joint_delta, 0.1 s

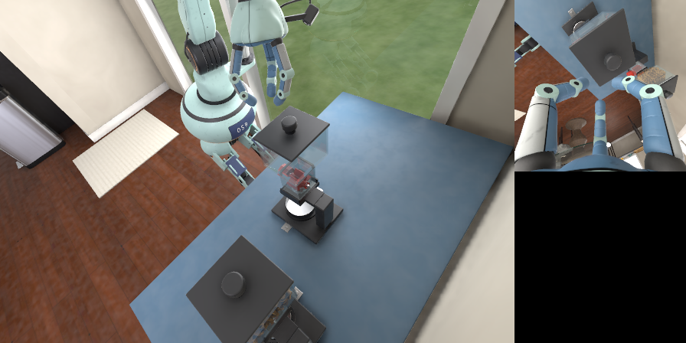R joints 18 0 87 -10 68 47, 442 -185 399, 18 -28 -94, 44 -83 33, 40, tips 0 -28 146, 24 14 147, -24 14 147. Torso joints 175. Base. Camera 747 -443 686, -54 32 -78, 71 67 -22

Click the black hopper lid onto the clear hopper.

R540453541517502457499t500500500i500500500m500500500 B500500500
